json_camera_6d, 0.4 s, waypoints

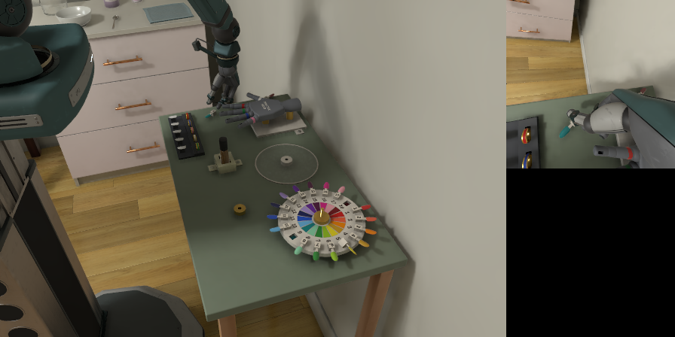R -101 -189 1293, -31 94 13, 46 3 89, 0, tips 56 46 116, 20 47 121, 5 33 82. Base. Camera 1517, -2 -77 -64
{"arm": {"position": [-0.101, -0.189, 1.293], "rotation": [-0.833, -0.341, 0.436, 0.455, 0.026, 0.890], "gripper": 0.000, "thumb": [0.056, 0.046, 0.116], "index": [0.020, 0.047, 0.121], "middle": [0.005, 0.033, 0.082]}, "base": [0.000, 0.000, 0.000]}

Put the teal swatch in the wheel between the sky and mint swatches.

{"arm": {"position": [-0.100, -0.189, 1.294], "rotation": [-0.832, -0.341, 0.437, 0.457, 0.024, 0.889], "gripper": 0.000, "thumb": [0.056, 0.046, 0.116], "index": [0.020, 0.047, 0.121], "middle": [0.005, 0.034, 0.082]}, "base": [0.000, 0.000, 0.000]}
